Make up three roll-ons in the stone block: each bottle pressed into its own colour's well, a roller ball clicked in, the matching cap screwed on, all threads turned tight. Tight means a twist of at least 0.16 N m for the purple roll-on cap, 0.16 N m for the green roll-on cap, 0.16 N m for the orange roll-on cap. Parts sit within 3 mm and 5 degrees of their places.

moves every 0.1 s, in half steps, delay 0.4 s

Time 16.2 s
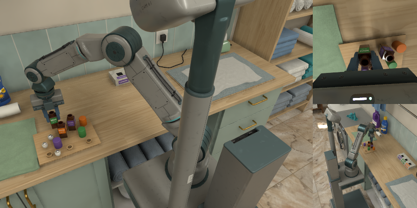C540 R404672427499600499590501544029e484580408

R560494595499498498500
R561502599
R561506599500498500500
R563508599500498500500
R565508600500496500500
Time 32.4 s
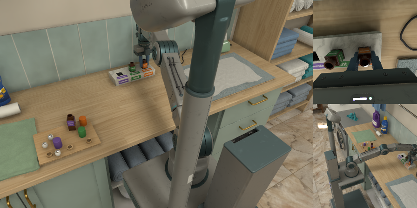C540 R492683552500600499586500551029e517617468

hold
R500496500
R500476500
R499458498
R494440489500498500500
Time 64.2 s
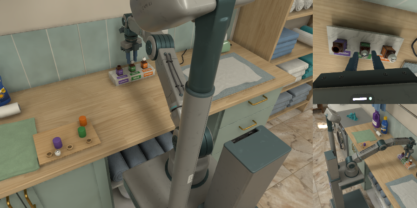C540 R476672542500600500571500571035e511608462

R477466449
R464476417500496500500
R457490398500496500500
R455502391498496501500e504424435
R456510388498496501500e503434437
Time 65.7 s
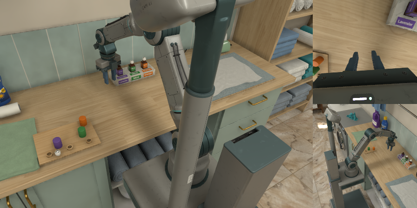C540 R453670486500600499565501576035e510576431

R454512389498496501500
R454512389498496501500
R453510387500496500500
R453512387500496500500
R453512387500496500500
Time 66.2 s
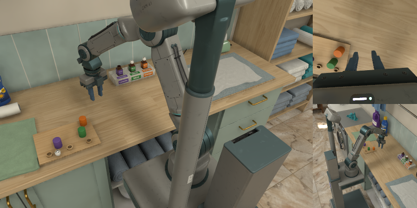C540 R440673455499600499563501578035e506570417

R454512389498496501500
R454510389499496503500
R453512387499496503500
R454512389500496500500
R455516391500496500500
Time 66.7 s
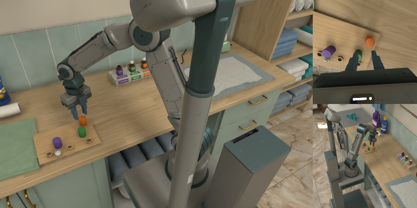C540 R429676426500600499560501580035e500570408

R461516410500496500500
R475518435
R485512465498498501500
hold
hold
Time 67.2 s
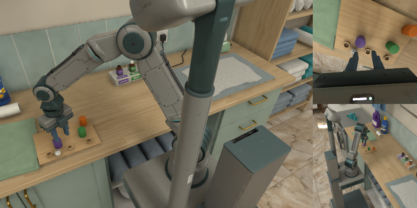C540 R419679402499600499557501582035e494572402

hold
R500500500
R500504500
R500518500
R500534500
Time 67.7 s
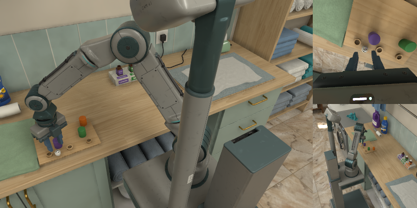C540 R416681395499600499556502583035e489574399

R500542500
R501538502
R503526501
R502516499
hold
R500502500
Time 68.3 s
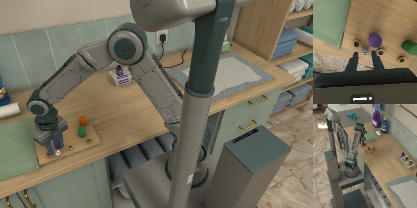C540 R416688395499600499556502583035e486576400

hold
R501500502500500500465
hold
R500500500
hold
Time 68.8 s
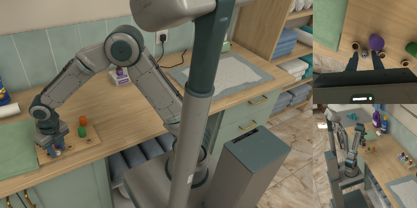C540 R416691395499600499556502583035e485577400

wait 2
R500482500
R501464502
R503444508
R507436521
R517444553
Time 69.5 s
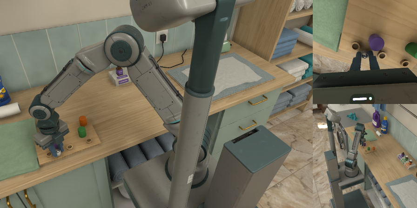C540 R416691395499600499556502583020e485577400

R528458584500502500500
R535476604
R535484611502502499500
R535490611
R535492611
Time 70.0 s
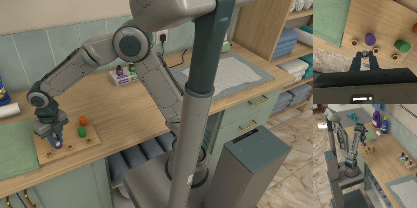C540 R418678402499600499556502583020e494571402

R535492611500502500500
R536492612
R535490611499502498500
R537490610501502497500
R535492611
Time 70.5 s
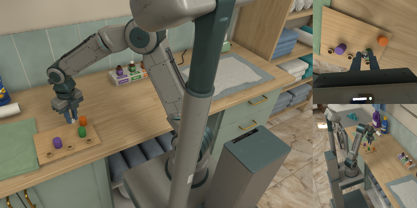C540 R427674429499600499557501582020e500570410

R537492610502502499500
R535492611500502500500e514518550
R535490611500502500500
R535492611500502500500
R537492610
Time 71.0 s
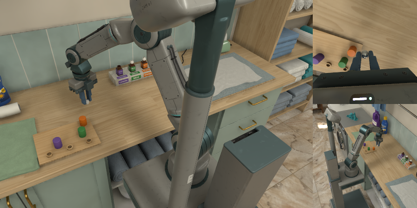C540 R435672457500600499559501581020e503573420

R537492610502502499500
R535492611
R535492609500502500500
R535492609500502500500
R537492610
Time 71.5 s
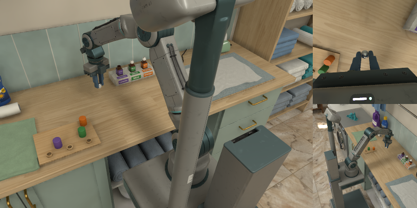C540 R444670484500600499560501580020e506579433

R535492609502502499500
R534494607
R531498599502502499500
R525504576
R518508549
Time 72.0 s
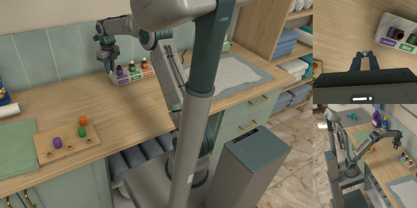C540 R453667512500600499561501579020e506591447

R508506523
hold
hold
hold
hold
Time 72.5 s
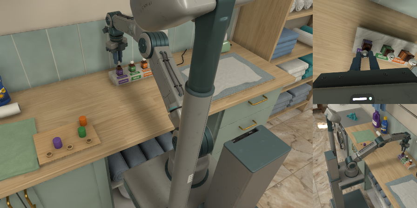C540 R459668531500600499562500578020e505605457

R500506500
R500514500
R500518500
R500516500
R500516500
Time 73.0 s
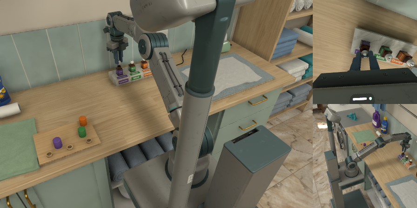C540 R459668532500600500562500578020e505605457

R500520500
R500524500
R500524500
R500526500
hold
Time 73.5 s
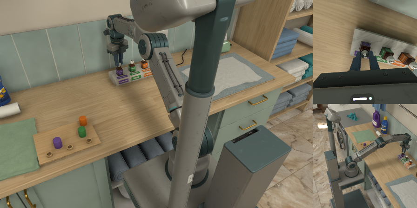C540 R459672532500600500562500578020e505605457

R500510500
R500498500
R500494500
hold
hold
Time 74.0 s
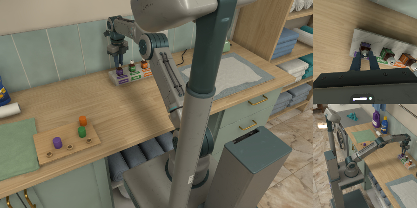C540 R459673532500600500562500578020e505605457

R500494500500500500525
hold
hold
hold
R499498498
R499484496500498500500
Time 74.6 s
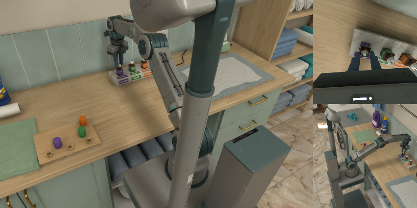C540 R459672532500600500562500578045e505605457

R496470489500496500500
R486466460500490500500
R474474428500488500500
R465488402500484500500
R460502393498484501500
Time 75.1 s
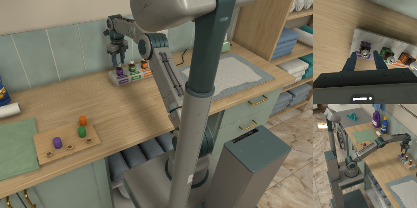C540 R459670531500600500562500579045e505604457

R458510388498482501500
R458512388498484501500
R457512386500482500500
R458512388500482500500
R458512388498482501500
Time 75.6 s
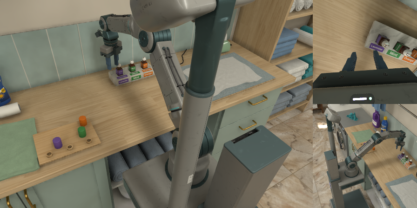C540 R451667511500600499552501586045e505588444

R458512388498484501500
R458514388498484501500
R458514388500482500500
R460512387500482500500
R458512388500482500500
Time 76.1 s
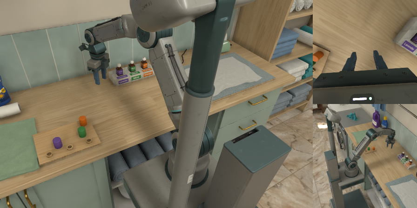C540 R441670483500600499538501592045e504579431

R458512388499484503500
R458514388498484501500
R460514387498482501500
R457514386500482500500e478500474
R458512388501484502500
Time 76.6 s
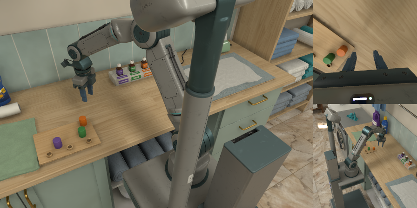C540 R430673454500600500524500597045e501574420

R458512388500484500500
R458516390500482500500
R461518397498484501500
R472518421499488503500
R482516449501492502500
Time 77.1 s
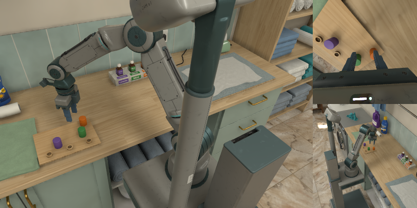C540 R421676429499600499511501599045e496574414

R492512477500496500500
hold
R500500500
hold
hold
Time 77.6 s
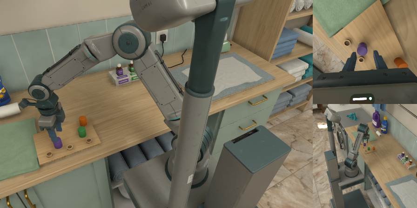C540 R413681406499600500498500600045e488577408

R500514500
R500530500
R500538500
R498532501
R501522502
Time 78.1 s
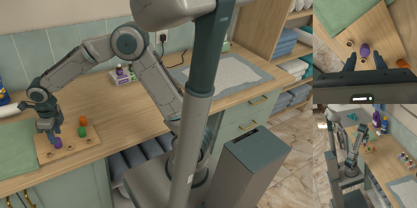C540 R413681406499600499498501600045e488577408

R500514500
hold
hold
hold
R501500502500500500460
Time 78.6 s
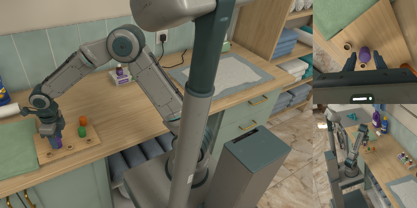C540 R413689406499600499498501600045e485580409

R501500502500500500460
R500500500500500500461
hold
hold
hold
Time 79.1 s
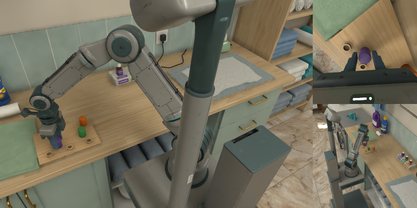C540 R413689406499600499498501600029e485580409

R501480502
R503462508
R513448531
R524450561
R535458592500502500500
R540468607
R543476614500502500500
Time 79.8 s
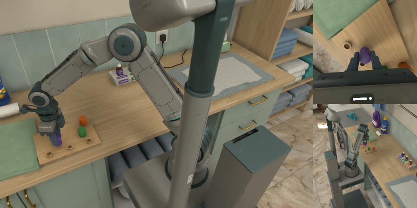C540 R413683408499600499498501600029e488577409

R543480614499502498500
R544482616499504498500
R543484614
R544484616502502499500
R545484614502502499500
